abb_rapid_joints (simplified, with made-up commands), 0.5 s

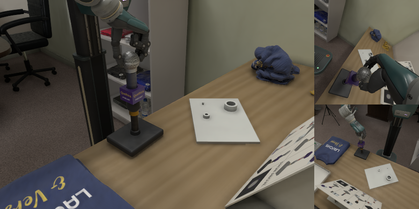R joints 121 80 -122 109 -54 66 120, 428 -266 279, 0 0 -100, 18 98 0, 47, tips 15 13 124, 24 75 126, 6 74 126, -10 43 56, -22 41 51. Torso joints 760. Camera 884 -742 519, -53 68 -51, 80 60 -1
MoveAbsJ [121.2,80.1,-122.0,109.0,-54.2,66.1,120.1], v10, fine, tool0;
g_MoveTo 47.1;
Set_thumb [15.2,12.7,124.4];
Set_index [23.7,75.2,125.7];
Set_middle [5.8,74.3,125.8];
Set_ring [-9.8,42.7,55.6];
Set_little [-21.6,41.5,51.1];
Set_torso [759.7];

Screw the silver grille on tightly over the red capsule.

MoveAbsJ [114.3,64.3,-119.4,95.4,-44.8,90.3,76.0], v150, fine, tool0;
g_MoveTo 61.3;
Set_thumb [15.1,9.3,124.4];
Set_index [23.7,85.6,124.8];
Set_middle [6.6,85.6,124.9];
Set_ring [-9.8,40.8,61.6];
Set_little [-21.6,39.5,56.1];
